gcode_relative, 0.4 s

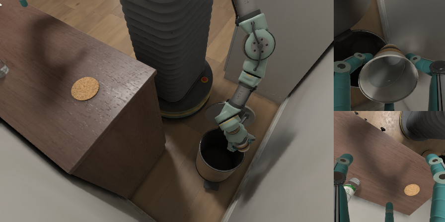R 449 -217 1087, 0 0 -100, 0 100 0, 142, tips 0 -82 147, 71 41 147, -71 41 147. L 316 586 519, -18 37 -91, -32 86 41, 68, tips 0 42 147, 37 -22 146, -35 -21 147. Camera 750 545 1480, -35 -31 -88, -56 82 -6

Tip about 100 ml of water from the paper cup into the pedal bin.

T1 G91 G1 X-1.1 Y-0.4 Z-35.6
T2 G91 G1 X-0.3 Y0.2 Z-35.4 A0.0 B0.0 C0.0 S53.0
